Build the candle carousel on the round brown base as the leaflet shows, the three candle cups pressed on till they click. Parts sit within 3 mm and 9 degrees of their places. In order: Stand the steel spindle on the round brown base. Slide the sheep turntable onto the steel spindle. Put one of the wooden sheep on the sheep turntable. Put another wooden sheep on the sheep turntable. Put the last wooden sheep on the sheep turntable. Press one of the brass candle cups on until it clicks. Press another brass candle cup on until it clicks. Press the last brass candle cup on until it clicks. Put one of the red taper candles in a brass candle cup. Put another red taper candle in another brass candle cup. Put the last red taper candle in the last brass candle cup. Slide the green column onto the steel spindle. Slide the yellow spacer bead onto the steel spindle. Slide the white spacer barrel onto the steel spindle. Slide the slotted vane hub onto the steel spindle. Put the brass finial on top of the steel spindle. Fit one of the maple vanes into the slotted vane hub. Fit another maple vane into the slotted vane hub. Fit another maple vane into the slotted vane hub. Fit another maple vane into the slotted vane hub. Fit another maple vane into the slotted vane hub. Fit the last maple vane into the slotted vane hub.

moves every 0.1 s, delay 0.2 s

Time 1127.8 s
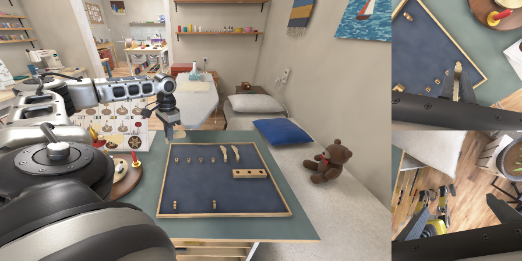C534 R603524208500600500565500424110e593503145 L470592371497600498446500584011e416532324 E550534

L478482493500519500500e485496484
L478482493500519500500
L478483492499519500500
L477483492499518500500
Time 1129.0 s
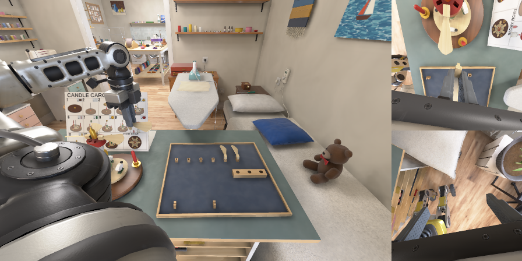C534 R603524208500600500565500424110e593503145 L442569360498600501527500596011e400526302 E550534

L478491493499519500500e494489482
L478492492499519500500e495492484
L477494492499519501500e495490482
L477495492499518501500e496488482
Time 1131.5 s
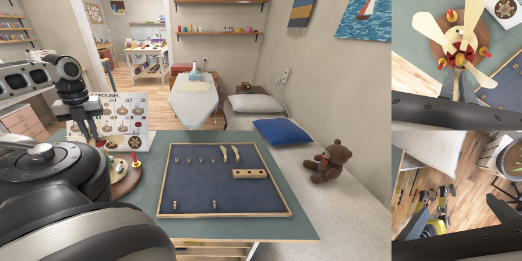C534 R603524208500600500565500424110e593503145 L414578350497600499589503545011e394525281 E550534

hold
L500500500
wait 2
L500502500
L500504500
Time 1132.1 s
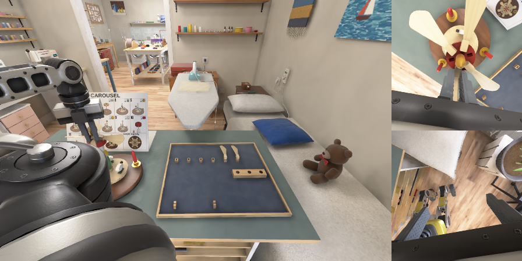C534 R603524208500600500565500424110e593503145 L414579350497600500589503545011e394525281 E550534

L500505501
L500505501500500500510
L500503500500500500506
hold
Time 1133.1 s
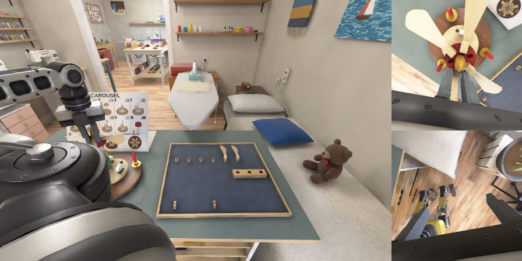C534 R603524208500600500565500424110e593503145 L414581350497600499589503545017e394525281 E550534

L515479503500491500500
L526492506500485499504e503500515
L532500508500482499500e504502519
L533501508500482499504e505503521
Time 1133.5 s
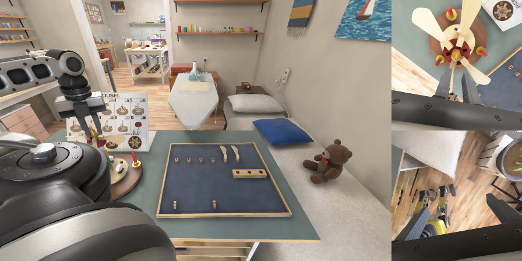C534 R603524208500600500565500424110e593503145 L420574352498600499583502555025e395523285 E550534

L532502507500482499500e506501521
L532502508500482498503
L533502508500481498500
L533503508500481498500
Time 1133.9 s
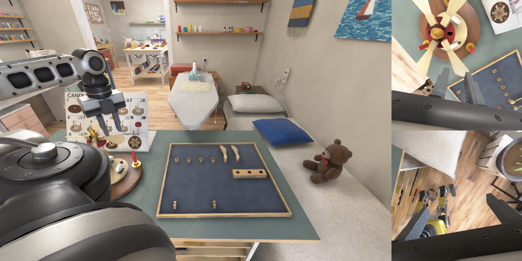C534 R603525208500600500565500424110e593503145 L434575355500600499566501576032e397524294 E550534

L532505507500482499500
L531507507500482499504
L532509508500482499500
L532511508500482499500
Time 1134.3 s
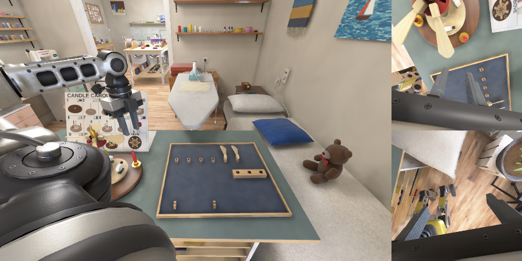C534 R603525208500600500565500424110e593503145 L447577358502600499542500591036e401525303 E550534

L532514508500481499500
L532515508500481498500
L532516508500482498500
L532516508500482499500
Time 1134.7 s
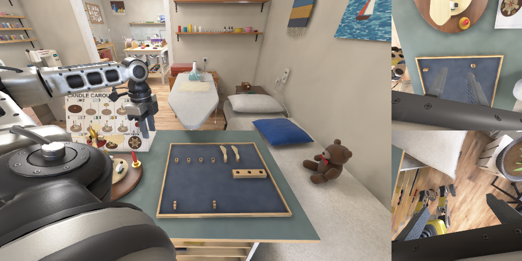C534 R603525208500600500565500424110e593503145 L461582362503600499516500599036e407527313 E550534

L532516507500482499500
L532515508500482499500
L532515508500481499500
L532515508501481499500
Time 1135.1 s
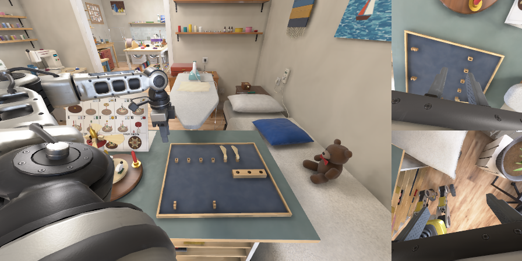C534 R603525208500600500565500424110e593503145 L475589366505600500489500599036e414531323 E550534

L532515508501482499500
L532514508501482499500
L532514508500482499500
L532514508500482499500
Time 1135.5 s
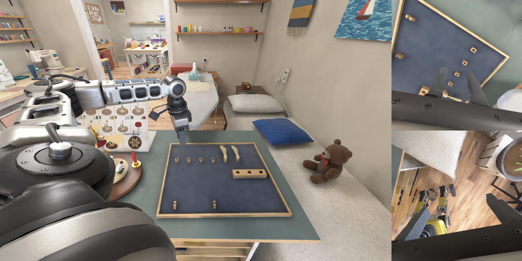C534 R603525208500600500565500424110e593503145 L487595369506600502466500594036e422535329 E550534

L532514508501482499500
L531514507501481499500
L531514507501481499500
L532514508501482499500e529511510
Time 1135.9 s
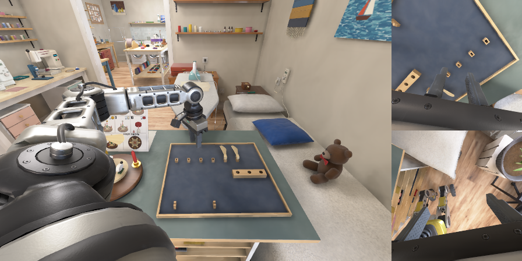C534 R603525208500600500565500424110e593503145 L501601372506600504441500581036e433541336 E550534

L532514508501482499500e530509509
L532514508501482499500e532509508
L531514508501482500500
L532513508501482499500
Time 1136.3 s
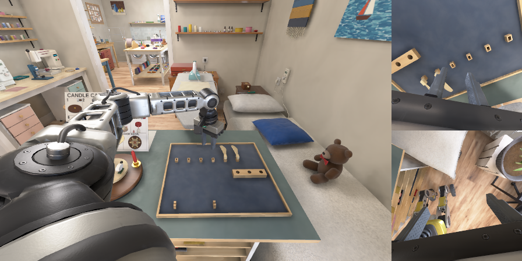C534 R603524208500600500565500424110e593503145 L515607376505600507421500562036e445546340 E550534

L532514508501482499500
L531514508501482499500
L531514508501482499500
L531513508501482499500
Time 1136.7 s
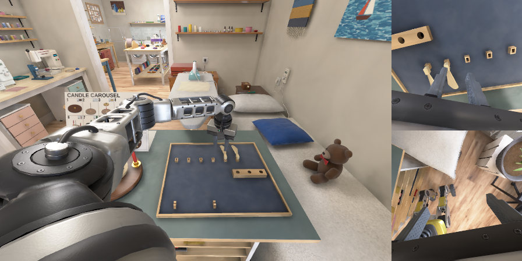C534 R603524208500600500565500424110e593503145 L530614380504600509406500535036e464552343 E550534

L531514508501482500500
L531513508502483500500
L526511506502485499500
L520509505501488499500
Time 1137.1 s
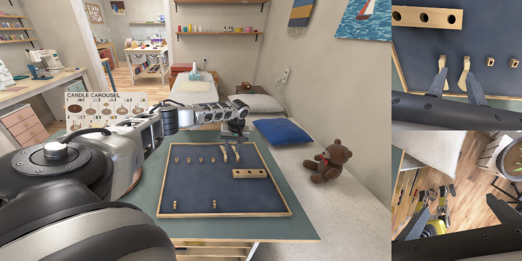C534 R603524208500600500565500424110e593503145 L543620384501599511400500509036e482555340 E550534

L511505504
L505501501500498500500
hold
L500500500
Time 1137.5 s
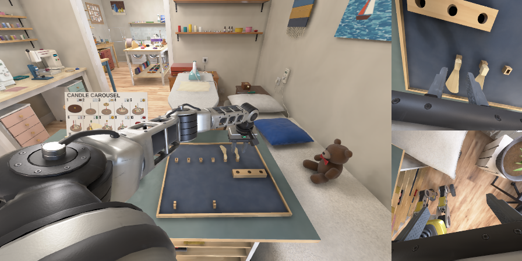C534 R603524208500600500565500424110e593503145 L549622385500599512400501498036e490556338 E550534

hold
L499502500501500500488
L499507500501500499500
L500513500
L500513500500500499500
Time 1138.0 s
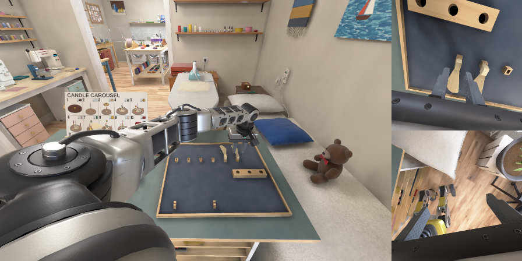C534 R603524208500600500565500424110e593503145 L549623385501599512400501497024e490557338 E550534

L501510499
L500505500
hold
hold
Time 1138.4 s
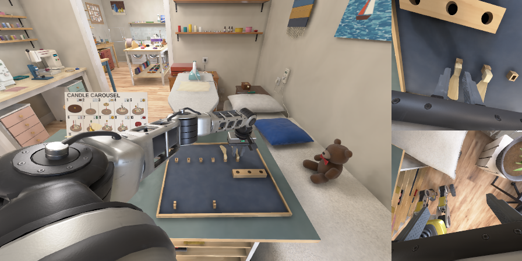C534 R603524208500600500565500424110e593503145 L549628385502599512400502497024e491558337 E550534

L500500500500500500476
hold
hold
hold
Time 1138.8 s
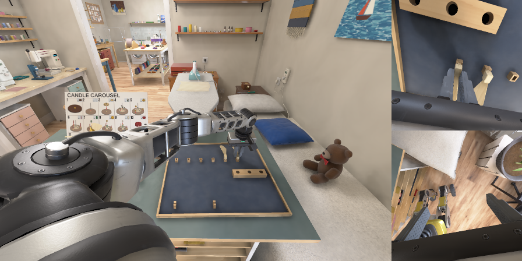C534 R603524208500600500565500424110e593503145 L549628385502599512400502497011e491558337 E550534

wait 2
L499491500
L498481500
L489473499500501500500e480486511
L478472497500503501500
L465474495500505501500
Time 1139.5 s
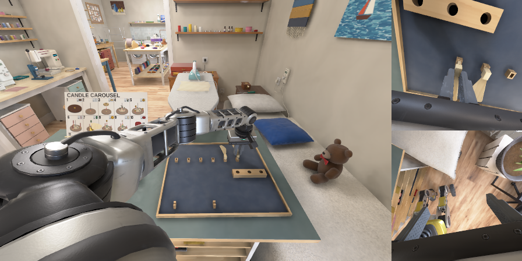C534 R603524208500600500565500424110e593503145 L548622385502599513400503497011e486555339 E550534

L456477493500506501500
L452478492499506501500
L452478492499506501500
L452479493500506501500
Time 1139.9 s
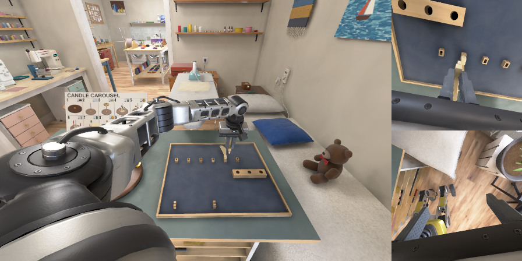C534 R603524208500600500565500424110e593503145 L533612382502599514400501505011e464551343 E550534

L451480493500506501500
L451480493500506501500
L451480492500506500500
L451480492500506500500
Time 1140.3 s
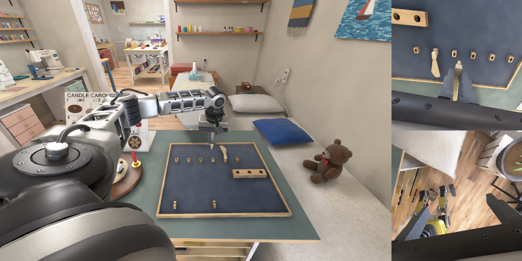C534 R603524208500600500565500424110e593503145 L512602379502599514401500513011e443545340 E550534

L451480493500507500500
L451480493500507501500
L451480493500506500500
L452479493500506500500
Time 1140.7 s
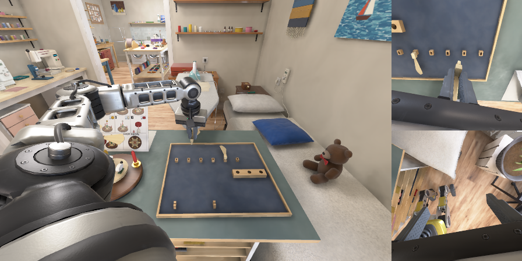C534 R603524208500600500565500424110e593503145 L491594376504599514403500523011e424536331 E550534

L452479493500506500500e467484469
L452479493500506500500
L452479493500506500500
L452479493500506501500
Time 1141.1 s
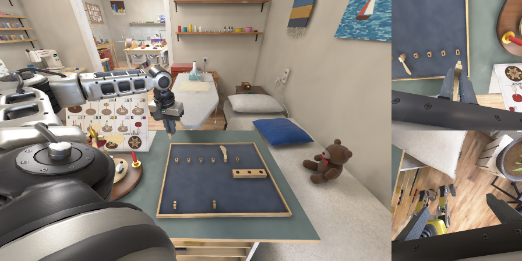C534 R603524208500600500565500424110e593503145 L470585372505599515405500532011e409529317 E550534

L452479492500506500500
L452480493500506500500
L452480493500506500500e485497469
L452480493500506500500e488500472
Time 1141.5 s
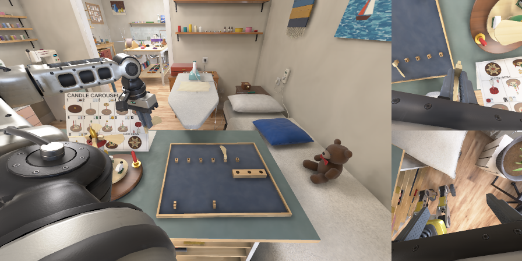C534 R603524208500600500565500424110e593503145 L449575369507599514409501540011e401524302 E550534

L452480493500506500500
L452480493500506500500
L454483493500506500500
L464494494500505500500
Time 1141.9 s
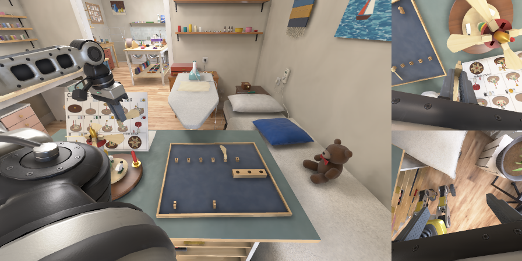C534 R603524208500600500565500424110e593503145 L429566365509599514413501549011e396523291 E550534

L476506496500503500500
L489516499
L497521500
L500523500
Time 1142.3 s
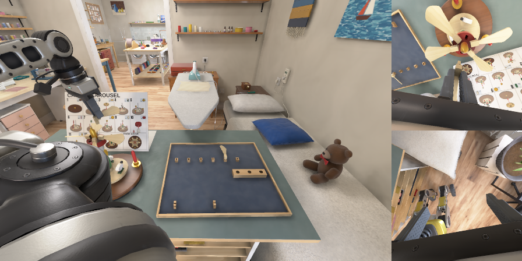C534 R603524208500600500565500424110e593503145 L415565363510599513416501554011e395524286 E550534

L500520500
L500512500
hold
hold
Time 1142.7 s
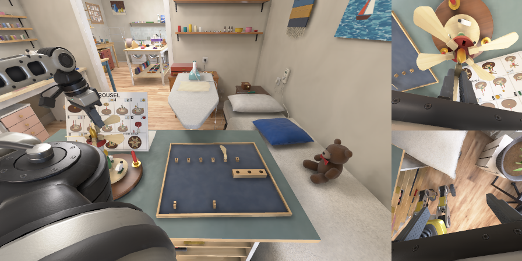C534 R603524208500600500565500424110e593503145 L415574363510599513416501554011e395526285 E550534

L500500500
hold
L500502500500499500500
L500503500500498500500
L500505500
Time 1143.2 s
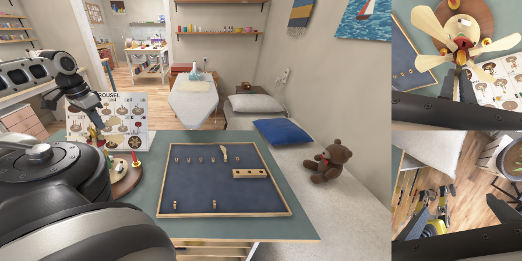C534 R603524208500600500565500424110e593503145 L415575363510599513416501554011e395526285 E550534

L500506500
L500507500
L500507500
hold
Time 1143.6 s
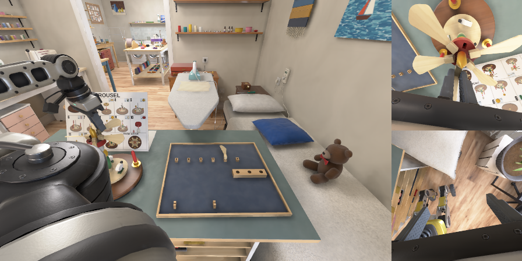C534 R603524208500600500565500424110e593503145 L415578363510599513415501552011e394526285 E550534

hold
L500500500
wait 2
L500502500
L500504500
L500505500
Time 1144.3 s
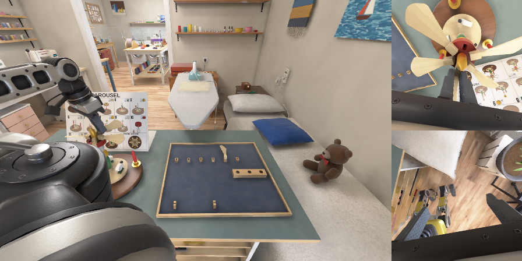C534 R603524208500600500565500424110e593503145 L415579363510599514415501552011e394526285 E550534

L500504500500500500510
L500503500500500500506
L500501500
hold
